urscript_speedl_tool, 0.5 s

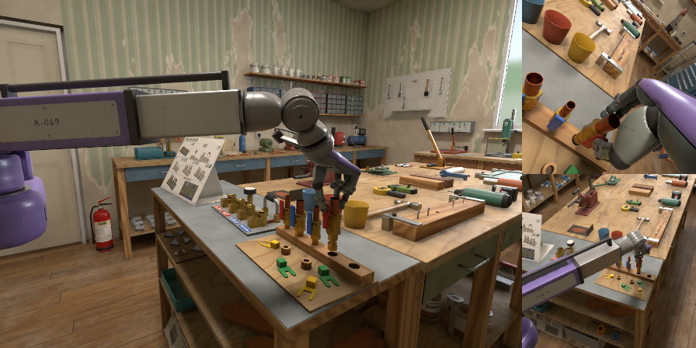R 158 171 571, 0 100 0, 86 0 51, 30, tips 15 25 122, 24 69 123, 6 70 123, -8 28 67, -17 30 58. Base. Camera 323, 0 18 98, 100 0 0

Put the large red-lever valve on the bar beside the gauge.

speedl(in_tool([0.012, -0.002, -0.036, 0.00, 0.00, 0.00]), a=5)
rq_move(214)
set_thumb([0.000, 0.000, 0.000])
set_index([0.000, 0.000, 0.000])
set_middle([0.000, 0.000, 0.000])
set_ring([0.000, 0.002, -0.007])
set_little([-0.001, 0.002, -0.002])
set_base([0.000, 0.000, 0.000])
